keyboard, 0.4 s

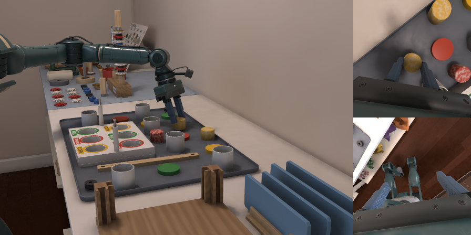R -419 152 698, -1 100 0, -27 0 -96, 110. L -5 401 1342, 27 95 -16, -51 0 -86, 41. Base. Camera 448, -1 29 96, 100 2 0

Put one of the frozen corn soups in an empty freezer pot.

L> d25 r35 s72 x4
